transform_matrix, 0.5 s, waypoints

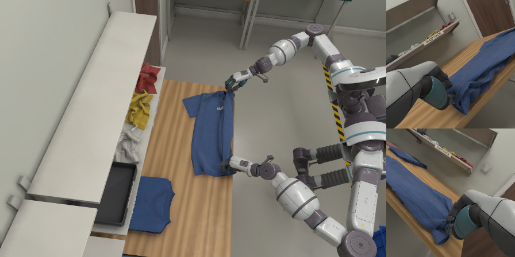R 713 -300 844, 33 11 -94, 89 30 35, 6, tips 21 45 153, 30 72 154, 6 72 154. L 708 279 842, 33 -11 -94, -90 28 -35, 5, tips 24 -47 153, 30 -73 155, 6 -72 154. Base. Camera 905 1023 2194, 1 -59 -81, -99 -11 7
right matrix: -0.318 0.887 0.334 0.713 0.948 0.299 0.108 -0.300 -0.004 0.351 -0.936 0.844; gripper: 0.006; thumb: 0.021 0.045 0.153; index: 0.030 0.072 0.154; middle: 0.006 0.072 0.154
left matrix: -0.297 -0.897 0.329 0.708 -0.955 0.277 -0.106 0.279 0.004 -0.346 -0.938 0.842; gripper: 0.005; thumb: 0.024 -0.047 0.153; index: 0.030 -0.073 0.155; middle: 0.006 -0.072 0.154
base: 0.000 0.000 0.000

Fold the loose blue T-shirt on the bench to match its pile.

right matrix: -0.318 0.887 0.334 0.712 0.948 0.300 0.108 -0.301 -0.004 0.351 -0.936 0.844; gripper: 0.015; thumb: 0.021 0.041 0.153; index: 0.030 0.075 0.154; middle: 0.006 0.075 0.154
left matrix: -0.297 -0.896 0.329 0.708 -0.955 0.277 -0.106 0.279 0.004 -0.346 -0.938 0.842; gripper: 0.018; thumb: 0.021 -0.038 0.153; index: 0.030 -0.076 0.155; middle: 0.006 -0.076 0.155
